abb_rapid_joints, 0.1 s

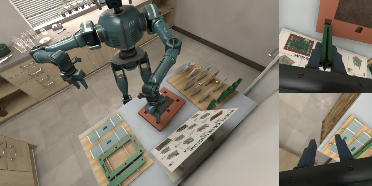R joints 100 75 -82 118 -79 103 -115, 369 -328 1093, 1 1 -100, 34 94 1, 40. L joints 86 5 -91 51 74 -84 79, 620 57 959, 19 12 -97, -52 85 0, 20. Torso joints 430. Base. Camera 930 -43 1641, -59 4 -81, 25 96 -13
T_ROB_R: MoveAbsJ [99.7,74.5,-82.0,118.4,-79.2,103.4,-114.9], vmax, fine, tool0;
T_ROB_R: g_MoveTo 40.5;
T_ROB_L: MoveAbsJ [85.7,5.0,-90.7,51.4,74.4,-83.8,78.9], vmax, fine, tool0;
T_ROB_L: g_MoveTo 19.5;
Set_torso [429.9];
Set_base [0.0,0.0,0.0];

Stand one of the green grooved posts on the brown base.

T_ROB_L: MoveAbsJ [84.9,5.1,-90.9,51.5,73.9,-83.2,79.1], vmax, fine, tool0;
T_ROB_L: g_MoveTo 0.0;
Set_base [-0.1,-0.2,0.0];
